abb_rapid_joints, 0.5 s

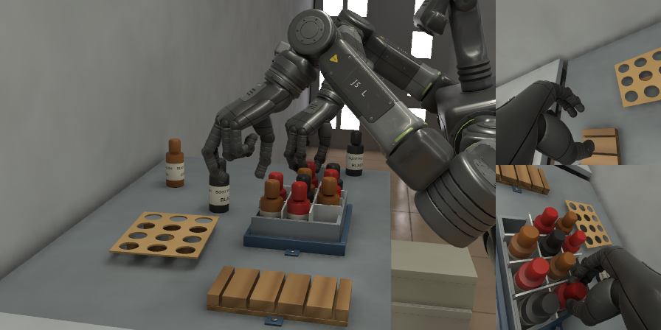R joints 137 9 -96 111 -97 59 -114, 413 133 905, 2 0 -100, 71 70 2, 19, tips 15 27 124, 24 61 125, 5 62 125, -10 42 56, -22 42 51. L joints 105 79 -50 107 71 -103 43, 479 465 983, 0 0 -100, -91 -42 0, 44, tips 15 -17 124, 23 -76 125, 6 -76 125, -10 -40 66, -22 -39 60. Torso joints 119. Base. Camera 282 1369 1243, 19 -95 -26, -98 -21 2
T_ROB_R: MoveAbsJ [137.0,8.7,-95.9,111.1,-96.6,59.5,-113.9], vmax, fine, tool0;
T_ROB_R: g_MoveTo 18.9;
T_ROB_R: Set_thumb [14.6,27.3,124.1];
T_ROB_R: Set_index [24.5,60.6,125.5];
T_ROB_R: Set_middle [5.3,61.8,125.5];
T_ROB_R: Set_ring [-10.4,42.4,55.8];
T_ROB_R: Set_little [-21.8,42.0,50.8];
T_ROB_L: MoveAbsJ [105.1,78.7,-50.0,106.5,71.4,-103.4,43.0], vmax, fine, tool0;
T_ROB_L: g_MoveTo 43.7;
T_ROB_L: Set_thumb [15.2,-17.4,124.5];
T_ROB_L: Set_index [23.4,-76.1,125.4];
T_ROB_L: Set_middle [6.3,-76.0,125.5];
T_ROB_L: Set_ring [-10.1,-40.1,66.1];
T_ROB_L: Set_little [-21.6,-38.6,59.8];
Set_torso [119.5];
Set_base [0.0,0.0,0.0];

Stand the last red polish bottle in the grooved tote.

T_ROB_R: MoveAbsJ [137.9,9.0,-94.5,110.1,-94.3,60.5,-115.6], vmax, fine, tool0;
T_ROB_R: g_MoveTo 20.3;
T_ROB_R: Set_thumb [14.5,26.0,124.2];
T_ROB_R: Set_index [24.5,61.8,125.4];
T_ROB_R: Set_middle [5.4,63.0,125.6];
T_ROB_R: Set_ring [-10.7,42.6,55.6];
T_ROB_R: Set_little [-21.1,41.7,51.0];
T_ROB_L: g_MoveTo 43.4;
T_ROB_L: Set_thumb [15.2,-18.2,124.5];
T_ROB_L: Set_index [23.3,-76.0,125.4];
T_ROB_L: Set_middle [6.2,-76.1,125.5];
T_ROB_L: Set_ring [-10.2,-40.0,66.0];
T_ROB_L: Set_little [-21.4,-38.6,59.8];
Set_base [0.0,-0.1,0.0];
